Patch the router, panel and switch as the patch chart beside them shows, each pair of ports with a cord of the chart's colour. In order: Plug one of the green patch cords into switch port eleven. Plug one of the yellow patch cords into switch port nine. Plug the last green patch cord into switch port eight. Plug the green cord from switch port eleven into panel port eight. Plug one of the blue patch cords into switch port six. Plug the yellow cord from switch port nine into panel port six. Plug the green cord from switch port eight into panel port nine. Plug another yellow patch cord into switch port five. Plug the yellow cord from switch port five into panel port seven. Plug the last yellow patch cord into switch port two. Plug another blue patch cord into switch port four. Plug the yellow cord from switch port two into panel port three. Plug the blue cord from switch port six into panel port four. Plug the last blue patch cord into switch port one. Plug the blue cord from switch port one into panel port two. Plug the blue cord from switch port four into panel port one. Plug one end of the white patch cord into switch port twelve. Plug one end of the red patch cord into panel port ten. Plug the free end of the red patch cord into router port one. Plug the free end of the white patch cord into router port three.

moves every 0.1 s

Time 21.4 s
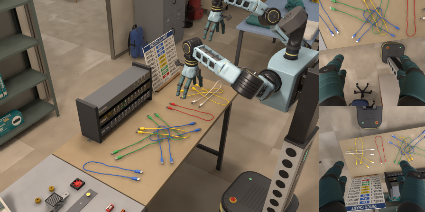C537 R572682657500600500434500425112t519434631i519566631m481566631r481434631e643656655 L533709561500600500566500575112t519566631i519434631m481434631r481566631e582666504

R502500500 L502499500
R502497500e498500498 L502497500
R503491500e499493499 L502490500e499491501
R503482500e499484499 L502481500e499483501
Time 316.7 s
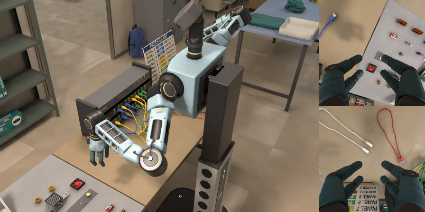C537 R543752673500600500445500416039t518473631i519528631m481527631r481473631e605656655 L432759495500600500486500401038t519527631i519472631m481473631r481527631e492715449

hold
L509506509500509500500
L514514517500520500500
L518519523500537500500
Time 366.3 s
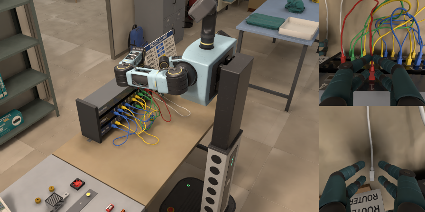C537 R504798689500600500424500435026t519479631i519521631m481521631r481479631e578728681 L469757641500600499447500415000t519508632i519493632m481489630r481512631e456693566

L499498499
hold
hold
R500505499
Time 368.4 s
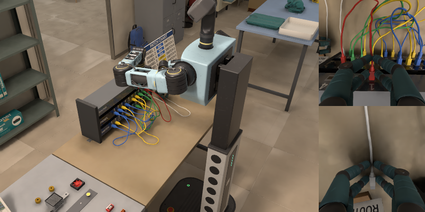C537 R503805689500600500424500435005t519490631i519511631m481515631r481487632e577730679 L469757641500600500447500415000t519508632i519493632m481489631r481512631e456693566

Rt500505500i500495500m500501500
Rt500505500i500495500
Rt500506500i500495500
Rt500506499i500494499
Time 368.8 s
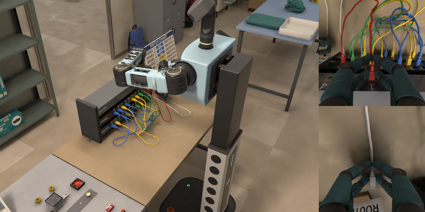C537 R503805689500600500424500435001t519492632i519509632m481516631r481487632e577730679 L469757641500600500447500415000t519508632i519493632m481489631r481512631e456693566

Rt500507496i500490495m500491497r500510496
Rt500520489i500471483m500472487r500528485
Rt500530479i500458466m500459472r500541470
Rt500534475i500455460m500457466r500543464
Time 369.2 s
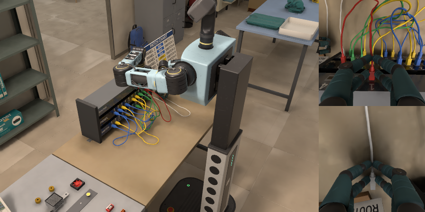C537 R503805689500600500424500435000t519492632i519509632m481513630r481490631e577730679 L469757641500600500447500415000t519508632i519493632m481489631r481512631e456693566

Rt500533476m500457467
Rr500542465
hold
Rm500458467
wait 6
R503487496 L499499499t500471480i500541466m500539471r500460470
R505473492 L500497497t500489491i500521485m500521487r500478487
R505456487500498500500 L502488492t500511499i500492498m500495499r500505499
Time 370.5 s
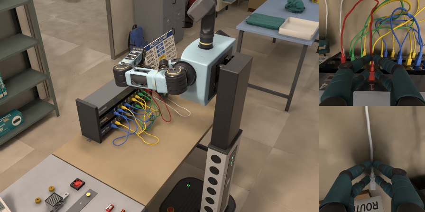C537 R504802688500600500424500435000t519492632i519508632m481513630r481490631e578729680 L469757641500600500447500415000t519508631i519493632m481488631r481512631e456693566

R504447482500496500500 L505478483t500519499i500480499m500485500r500515500
R504441478500493500500 L512474464t500521501i500476500m500484500r500518500
R503439475500492500500 L518479445t500513501i500482501r500515501e480490458
R500440473500490499500 L518489432t500504500i500493500m500494500r500506500e480494448
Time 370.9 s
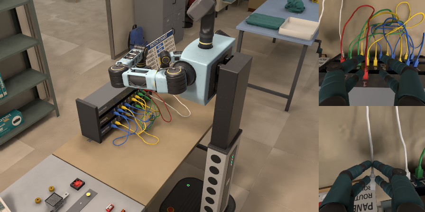C537 R505783682499600501428500431000t519492632i519508632m481513630r481490631e582725684 L472750632499600501447500415038t519528631i519474631m481474631r481526631e451690557

R495443471499490499500 L514496427m500499500e483496442
R489449466499489499500 L503501425t500499500e487498434
R482455460499490499500e467494504 L494502424
R476462455500490499500e457489506 L485502424
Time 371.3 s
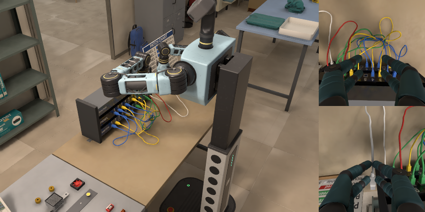C537 R502765671500600500437500422000t519492632i519509632m481513630r481490631e576723686 L474750607499600501447501415039t519527631i519472631m481473631r481528631e446689535

R472468452500492500500e451483506 L481502425499500499500
R467477453500494500500e447480503 L479502425
R463486457e446479498 L479502425
R463497472e454484494 L480502426
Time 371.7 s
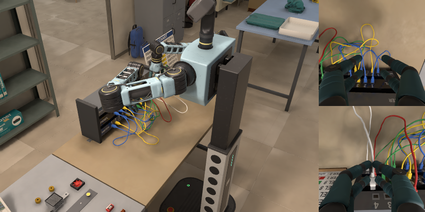C537 R493756657500600501443500418000t519492632i519509632m481513630r481490631e559717687 L468750584500600502447501415039t519527631i519472631m481473631r481528631e451687506

R468504487 L479502427
R480506497 L478502427
R491504500 L476502428
L479502427
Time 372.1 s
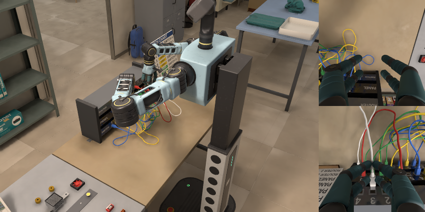C537 R482757651501600500444501417000t519492632i519508632m481513630r481490631e550715684 L460751559500600502447501415039t519527631i519472631m481473631r481528631e469683480

R501500501 L481502427
L482502427e563490465
L482501430
L484501442
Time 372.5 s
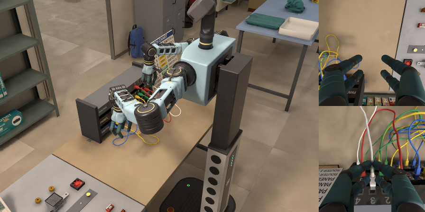C537 R482757651500600500444500417000t519492632i519508632m481513630r481490631e550714684 L452752531500600501447501415039t519527631i519472631m481473631r481528631e491679467

L488501456499500500500
L494501474
L498500488
hold
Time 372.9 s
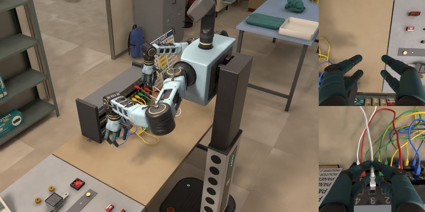C537 R482758651500600500444500417000t519492632i519508632m481513630r481490631e550715684 L448752520500600501447501415039t519527631i519472631m481473631r481528631e499678465

hold
L501499500
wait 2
R502499501 L502499501
L502499502
R503500501
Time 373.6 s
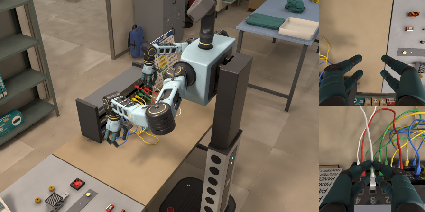C537 R482757651500600500444500417000t519492632i519508632m481513630r481490631e550714685 L448752520500600500447500415039t519527631i519472631m481473631r481528631e499678465

hold
hold
hold
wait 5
R498500502
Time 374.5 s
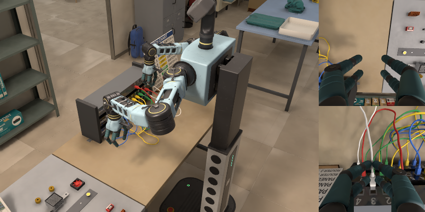C537 R482758651500600500444500417000t519492632i519508632m481513630r481490631e551715685 L448752520500600500447500415039t519527631i519472631m481473631r481528631e499678465

R496500504
R493500506
R493500506
R492499506
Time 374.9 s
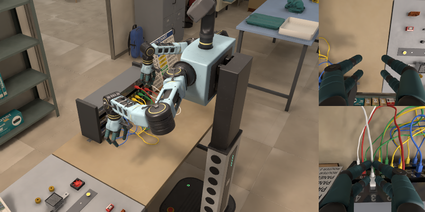C537 R480758653500600500444500417000t519492632i519508632m481513630r481490631e549714684 L448752520500600500447500415039t519527631i519472631m481473631r481528631e499678465

R492498506
R490497507
R489498508
R491499507
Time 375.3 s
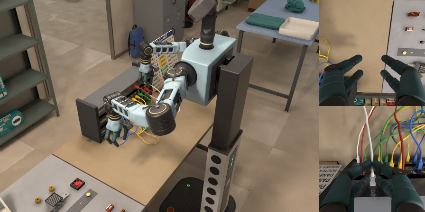C537 R478757655500600500444500417000t519492632i519508632m481513630r481490631e547713683 L449752520500600500447500415039t519527631i519472631m481473631r481528631e498678465

R494500506
R497500504
R499500502
hold
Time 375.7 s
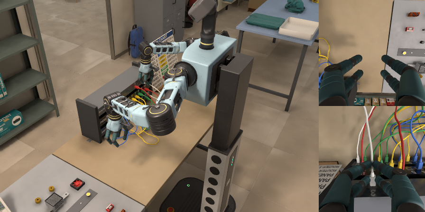C537 R477757655500600500444500417000t519492632i519508632m481513630r481490631e547713683 L449752520500600501447500415039t519527631i519472631m481473631r481528631e498678465

hold
hold
hold
R500499501t500527483i500460470m500463475r500537473
R502497499t500497501i500492497m500492499r500507499
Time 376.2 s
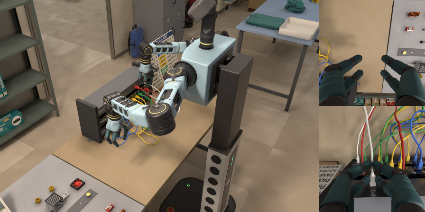C537 R477757655500600500444500417000t519492632i519509632m481513630r481490631e547713683 L449752520500600500447500415039t519527631i519472631m481473631r481528631e498678465

R504488494t500456503i500540504m500537505r500461505
R509478486t500445500i500557499m500549501r500445500e497491504
R519475470t500445496i500561497m500555497r500441495e496484507
R529480454t500473494i500536494m500533494r500466494e495482507
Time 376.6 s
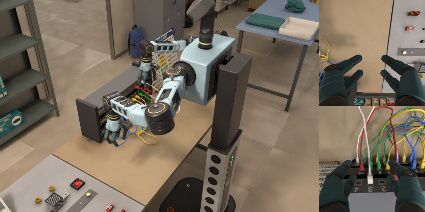C537 R479752650500600500444500417093t519443634i519552635m481552635r481446635e547711685 L448752520500600500447500415039t519527631i519472631m481473631r481528631e499678465

R536489442i500514496m500514496r500487496e492484504
R538496437e488491497
R539500435e482493492
R539501435t500501500e478497487
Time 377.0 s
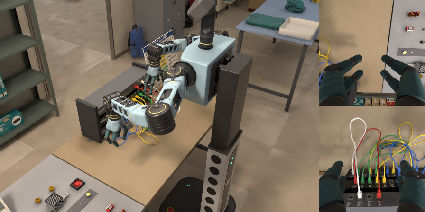C537 R492749630499600501443500417112t519433631i519566631m481566631r481434631e543707685 L448752520500600500447500415039t519527631i519472631m481473631r481528631e499678465

R539501436e473495483
R538501439e471498478
R532501449e473495479
R525501462e478493482
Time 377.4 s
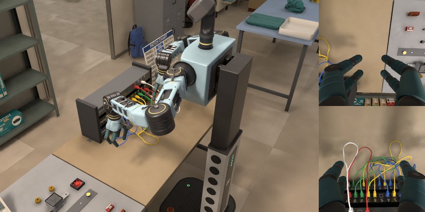C537 R504750609499600501443500418112t519434631i519566631m481566631r481434631e534706678 L448752520500600500447500415039t519527631i519472631m481473631r481528631e499678465

R516500478e486492489
hold
R504500497
hold
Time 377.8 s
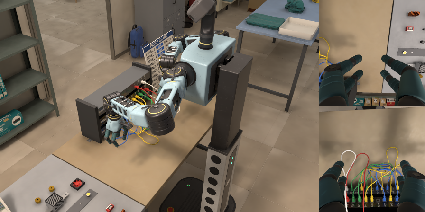C537 R507750603500600501444500417112t519434631i519566631m481566631r481434631e530704675 L448752520500600500447500415039t519527631i519472631m481473631r481528631e498678465

hold
hold
hold
hold
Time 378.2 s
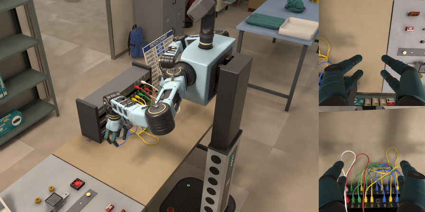C537 R508750603500600500444500417112t519434631i519566631m481566631r481434631e530704675 L448752520500600500447500415039t519527631i519472631m481473631r481528631e498678465

hold
hold
hold
hold
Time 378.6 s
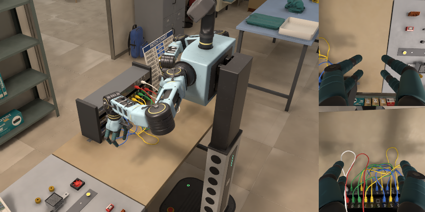C537 R507750603500600500444500417112t519434631i519566631m481566631r481434631e530704675 L448752520500600500447500415039t519527631i519472631m481473631r481528631e498678465

done
